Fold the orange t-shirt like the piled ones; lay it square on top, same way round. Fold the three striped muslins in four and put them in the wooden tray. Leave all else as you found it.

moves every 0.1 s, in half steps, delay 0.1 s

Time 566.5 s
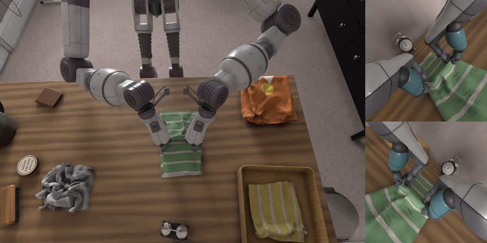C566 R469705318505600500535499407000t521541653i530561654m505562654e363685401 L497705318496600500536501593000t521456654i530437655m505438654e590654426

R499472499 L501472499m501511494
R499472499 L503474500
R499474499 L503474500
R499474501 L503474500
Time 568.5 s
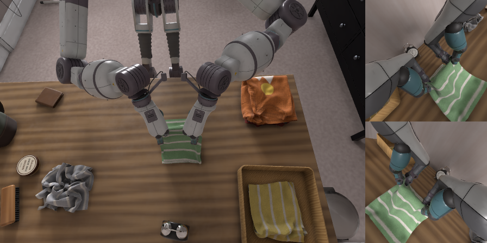C566 R469683320503600500536499407000t521542653i530561654m505562654e364678394 L497683319497600500536501593000t521456654i530437655m504438654e591647422

R499442510501500501500 L497440509
R500444514 L497442511
R500444517 L499444516
R502446521 L499446521
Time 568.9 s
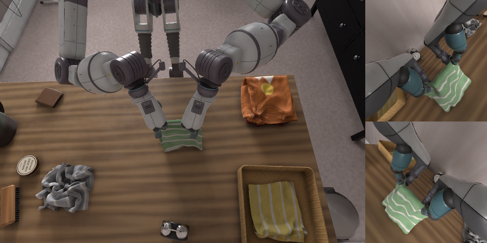C566 R469672322503600501536499407000t521542653i529561654m505562654e366674390 L497672321497600501536500593000t521456654i530437655m504438654e592643420

R502444524e504476482 L499446524
R502448527 L500446525
R499446527 L499448527
R500452525 L499454524
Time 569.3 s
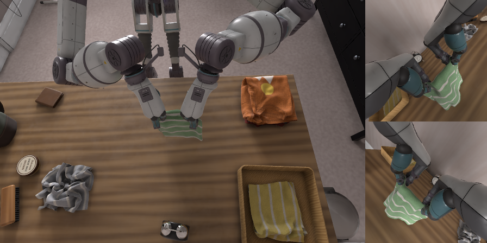C566 R469661327503600500536499407000t521542653i529561654m505562654e367670386 L497661326497600501536500593000t521456654i530437655m504438654e594639420

R500456523 L499458521
R500466517 L500466517
R500474511 L500474511
R500488506 L500486506
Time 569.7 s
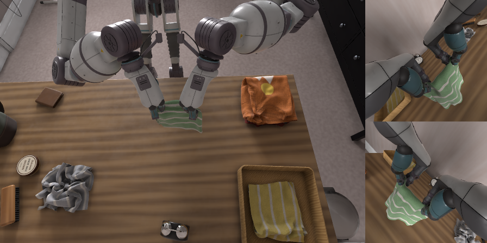C566 R469653331503600500536499407000t521542653i529561654m505562654e369667384 L497653330497600501536500593000t521456654i530437655m504438654e595636420

R500496503
hold
hold
hold
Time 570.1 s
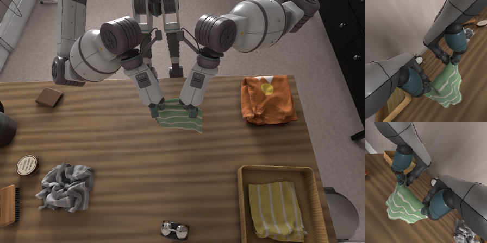C566 R469652332503600501536500407000t521542653i529561654m505562654e369666383 L497652331497600501536500593000t521456654i530437655m504438654e595635420

hold
hold
hold
hold
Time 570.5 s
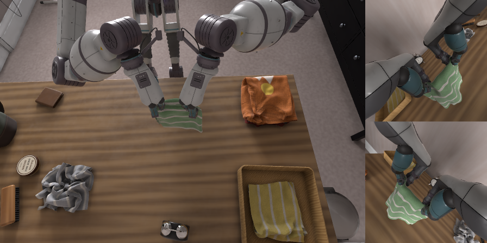C566 R469652332503600501536500407000t521542653i529561654m505562654e369666383 L497652331497600501536500593000t521456654i530437655m504438654e595635420

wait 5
B500502500
B501505500
B502509500
B504513500
B505516501
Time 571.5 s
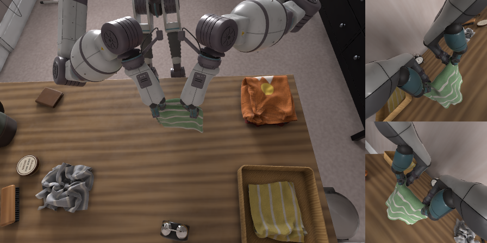C566 R470652331503600501536499407000t521542653i529561654m505562654e371666383 L498652330497600501536500593000t521456654i530437655m504438654e597635420

B505520501
B506523501
B507527500
B508529501
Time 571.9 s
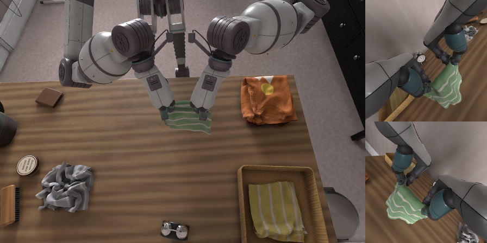C566 R478652329503600501536500407000t521542653i529561654m505562654e379666380 L506652328497600501536500593000t521456654i530437655m504438654e604635418

B508532501
B509534501
B509537501
B510538501
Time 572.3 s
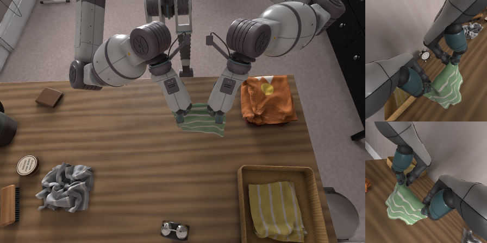C566 R489652326503600501537500407000t521542653i529561654m505562654e391666377 L517652325497600501536500593000t521456654i530437655m504438654e617635415

B510540501
B511541501
B511542501
B511542501
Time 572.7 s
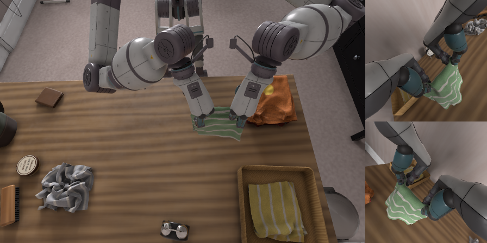C566 R507652322503600501537500407000t521542653i529561654m505562654e407666372 L535652321497600501536500593000t521456654i530437655m504438654e633635411

B511543501
B511543502
B511542502
B511541501
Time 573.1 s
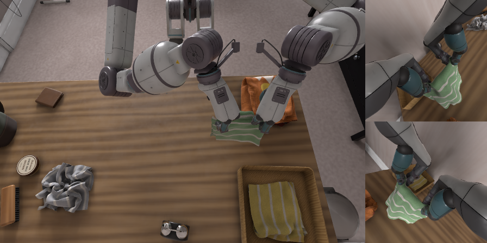C566 R523652318503600501537500407000t521542653i529561654m505562654e425666368 L550652317497600501535500594000t521456654i530437655m504438654e650635407

B510540501
B510538501
B509536501
B509534501
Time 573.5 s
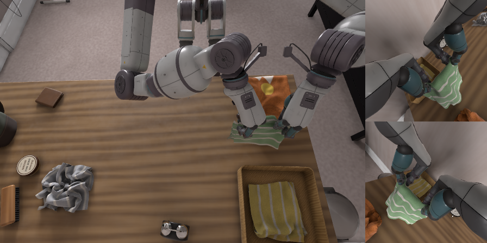C566 R540652313503600501538500407000t521542653i529561654m505562654e441666363 L567652313497600501535500594000t521456654i530437655m504438654e666635403

B508532501
B508529501
B507526501
B506523501
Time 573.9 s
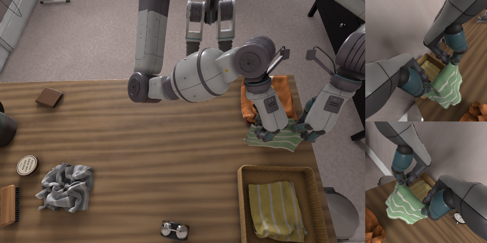C566 R555652310503600501538500407000t521542653i529561654m505562654e454666360 L583652309497600501535500594000t521456654i530437655m504438654e680635400

B505519500
B504516500
B503512500
L499500501501498499500 B502509500
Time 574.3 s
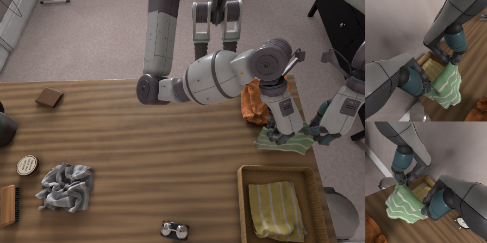C566 R563652308503600501538500407000t521542653i529561654m505562654e463666357 L591652307497600501535500594000t521456654i530437655m504438654e688635398

L499500501
hold
hold
hold
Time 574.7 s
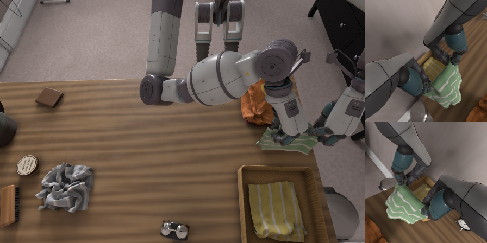C566 R566652307503600501538500407000t521542653i529561654m505562654e465666357 L593652307497600502534499594000t521456654i530437655m504438654e690635398

hold
hold
hold
hold
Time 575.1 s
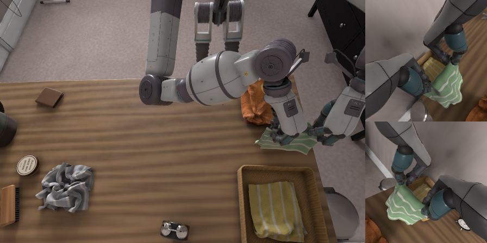C566 R565652307503600501538500407000t521542653i529561654m505562654e465666357 L593652307497600502534499594000t521456654i530437655m504438654e690635398

hold
hold
hold
hold
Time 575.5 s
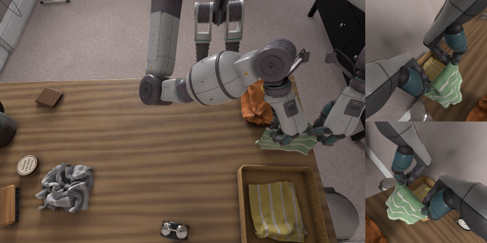C566 R565652307503600501538500407000t521542653i529561654m505562654e465666357 L593652307497600502534499594000t521456654i530437655m504438654e690635398

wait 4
R497508500 L497508500
R492518500 L493518499
R486530500500502500500 L487530499500502500500
R483538497 L484536496
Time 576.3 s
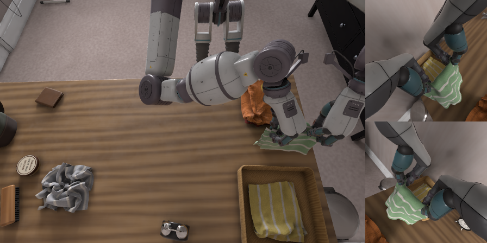C566 R565654307503600501538500407000t521542653i529561654m505562654e464667358 L592654307497600502534499594000t521456654i530437655m504438654e689636398

R481542488501502499500 L481542488500502500500
R484542476503502500500 L483542475501502501500
R488530461 L488532461503502500500
R495518448504502501500 L495518448
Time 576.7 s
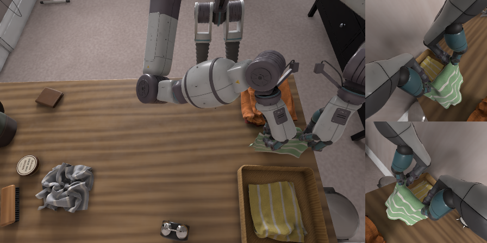C566 R562660306503600501537500407000t521542653i529561654m505562654e460671361 L589660305497600502535499594000t521456654i530437655m504438654e687640396

R498508442504502501500 L498506442504500499500
R499504441504500501500 L501504442504500499500
R501504442504500501500 L501504442504500499500
R501504442504500501500 L501504442503500497500
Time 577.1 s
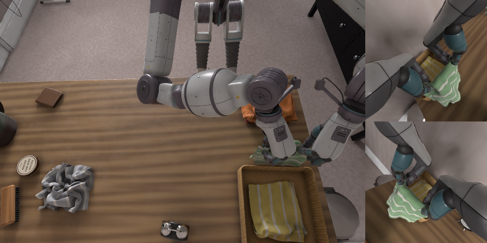C566 R561664294502600505536504407000t521542653i529561654m505562654e462669359 L588664294498600506536496593000t521456654i530437655m504438654e681642389

R502506443504500501500 L501506442504500496500e470496459
R501508442503500503500 L501508442506500497500e471494461
R501512442504500501500 L501510442504500499500
R501514442504500501500e512474481 L499514443504500499500
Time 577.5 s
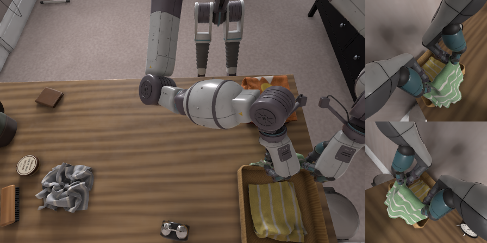C566 R561665283500600509536508407000t521542653i529561654m505562654e465665356 L588665282500600509536491593000t521456654i530437655m504438654e675642381

R501514442504500501500e501462476 L499516443503500497500
R499514443503500503500e495452473 L502514443504500496500
R498516445504500501500e502460477 L501516445506500497500
R499516443504500501500 L501516445504500499500
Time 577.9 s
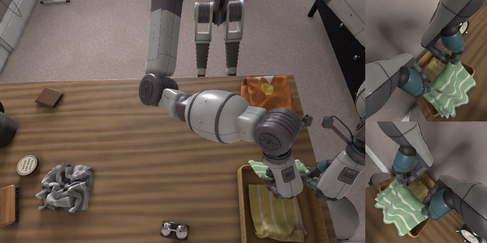C566 R561668272499599512536512407000t521542653i529561654m505562654e467658351 L588668271501599513536487593000t521456654i530437655m504438654e668642373

R499522446504500501500 L501522445503500497500
R501524448504500501500 L501526448504500496500
R499530449506500503500 L502528449506500497500
R499532449506500503500 L501530450506500497500
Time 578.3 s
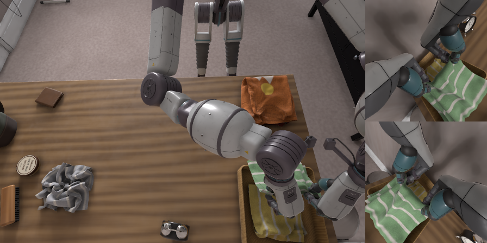C566 R561672261498599516536516408000t521542653i529561654m505562654e471653348 L588673260503598517536483592000t521456654i530437655m504438653e660641366

R499534452506500503500m502489494 L501534453506498497500
R499536455504500501500 L501534453504498496500
R499536455503500503500 L502536455503500497500
R498538456503500503500 L501538456503500497500
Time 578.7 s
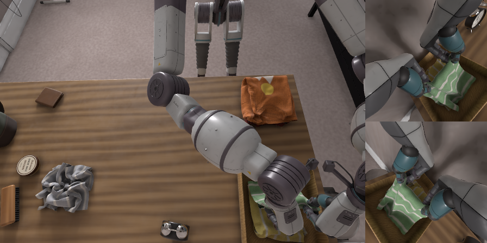C566 R561679252496598521535521409000t521542653i529561654m505562654e478649345 L588679251504597522535478591000t521456654i530437655m504438654e651641360

R498542459503500503500 L502542460503500497500
R498546465 L502544463
R500544469501500501500 L501544470501500499500
R500540475 L502540475e476498488
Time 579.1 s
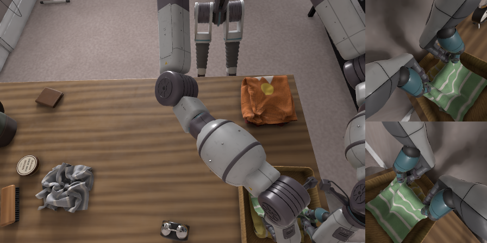C566 R561687244495597524535524410000t521542653i530561654m506562654e486646344 L588687243505597525534475590000t521456654i530437655m504438653e643641355

R498532482 L503530480e481498490
R498524487 L503522486e487500493
R498514493
R497506497 L501504499
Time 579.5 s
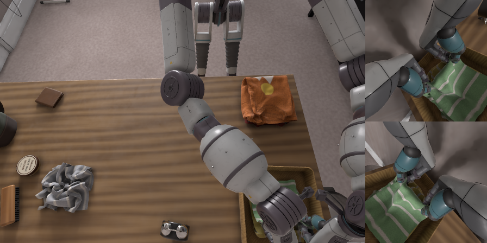C566 R561694240494597525535525410000t521542653i529561654m506562654e490645344 L588694239506597526534474590000t521456654i530437655m504438653e638641353

hold
hold
hold
R497502500501500501500t505538484 L503500500501500499500
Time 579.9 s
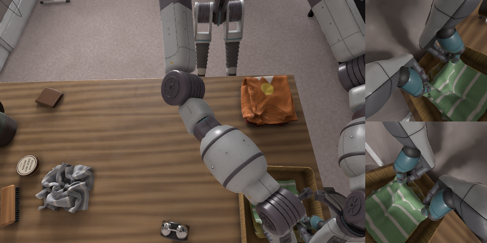C566 R561695239494597524535525410000t521542653i530561654m506562654e490645344 L588695239506597525534475590000t521456654i530437655m504438653e638642353

Rt503528489i499487494m501497497 L501502501t503472489i499516493m502502497
R497504503t501506497i500509501m500512500 L501504504t501495497i500492500m501487500
R494508506500502500500t500491500i501521500m500522501 L501506504t500512499i500481500m501483500
Rt500486501i501522501m500521501 L501504504t500516500i500479500m500482500
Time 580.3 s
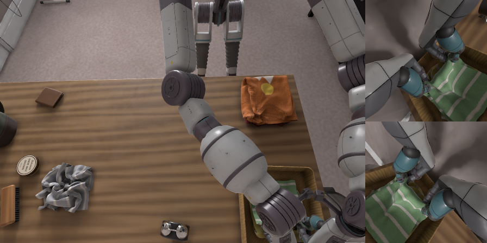C566 R561695240494597525535525410003t521545652i529567655m506570653e491644344 L588695239506596526534474590002t521453652i530432655m506430653e638642353

R497504503t500486502i501518499 L499502501t500516501i500483499m500487501
Rt500494500i500506499m500504500 Lt500506501i500494500m500493501
Rt500499500 Li500499500m500498501
Ri500499500m500499500
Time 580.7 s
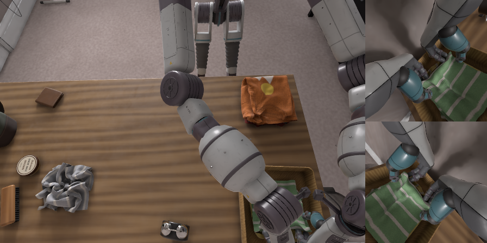C566 R560696240494597525534525409035t521531653i530586654m506586654e490646344 L588696239506596526534474590035t521470653i530414655m506414654e638642353

Li500501500
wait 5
R500490500 L501492501
R500478500499500499500 L501480501499498501500
R500464500497502497500 L501464501496498504500
R499456501496502496500 L500456503496498504500
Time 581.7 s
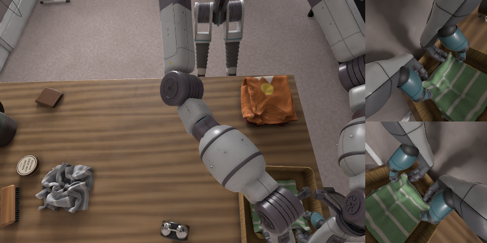C566 R560694240495597525534525409034t521531653i530585654m506585654e489646344 L588694239506597525534474590035t521470654i530415655m506415655e639642354

R499448507494502497500e470494496 L502448507493498504500
R497444514494500497500 L503446514493498504500
R493448527494500497500 L505448527493498504500
R495452537493500496500 L502452538493500504500
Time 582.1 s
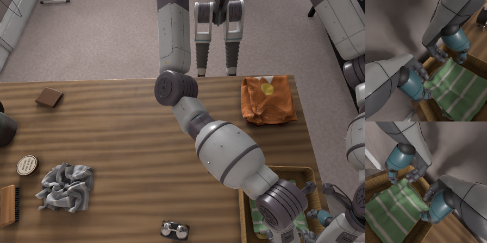C566 R560685241497598521533521408034t521531653i530585654m506585654e484645343 L589685241503598521533479592035t521470654i530415655m506415655e644641356

R492458545493500496500 L502458547494500503500
R492460548494500497500 L501462548494500503500e549498530
R492462548494500497500 L502462547494500503500
R492462548494500497500 L502462547494500503500
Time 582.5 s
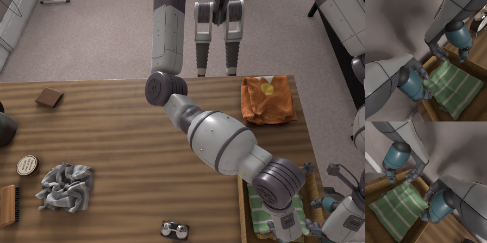C566 R559676248499599516534515407034t521531653i530585654m506585654e475649346 L589677248501599517533484593035t521470654i530415655m506415655e653641361

R494462547494500497500 L504464548494500503500
R492462548494500497500 L504462548494500503500
R492462548494500497500 L504462548494502503500
R492462548496500499500 L502462547494500503500
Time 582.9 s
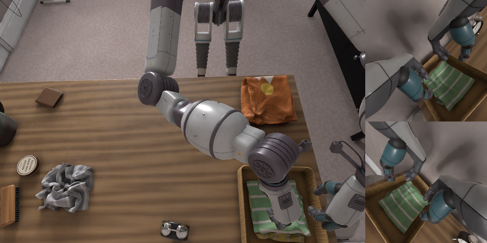C566 R557668258501599510534509406034t521531653i530585654m506585654e467653348 L590668258499599511533490594035t521470654i530415655m506415655e662641368

R494466544497500497500 L502464544494500503500
R493468538497498497500 L501470540496500504500
R495476528497500497500 L502478530497500503500
R496482521497500500500e484496502 L499482521
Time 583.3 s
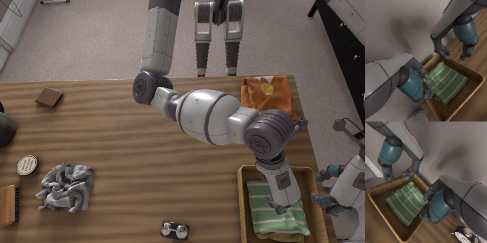C566 R556661266503600507534505406034t521531653i530585654m506585654e462655351 L590661266498600506534495594035t521470654i530415655m506415655e669640374

R500492511 L500490511
L501496504
R500500500
hold
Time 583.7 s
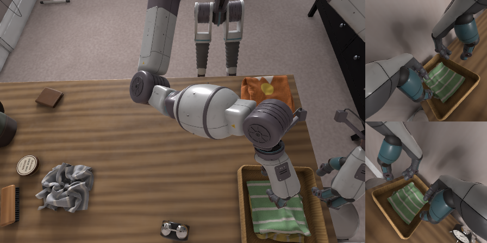C566 R556658270503600505534503406034t521531653i530585654m506585654e460654351 L590658270497600505533496594035t521470654i530415655m506415655e670640375

hold
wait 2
L499500499
hold
hold
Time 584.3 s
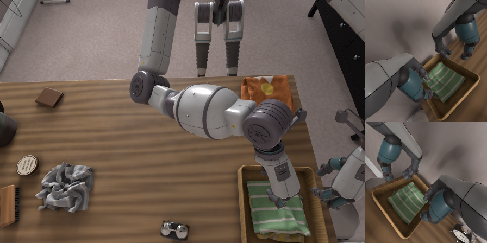C566 R555658270503600505534503406034t521531653i530585654m506585654e460654351 L590658270496600506534496594035t521470654i530415655m506415655e670640375

hold
B500499500
B500497500
B499493500
B499490500
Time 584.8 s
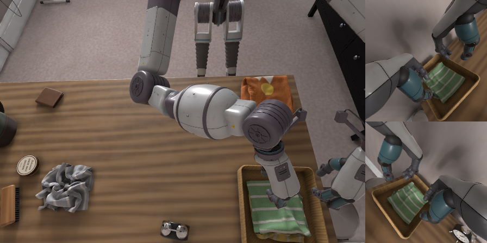C566 R555658270503600505534504406034t521531653i530585654m506585654e459654351 L590658269496600506534496594035t521470653i530415655m506415655e670640375

B498486500
B498483500
B497479501
B497476501
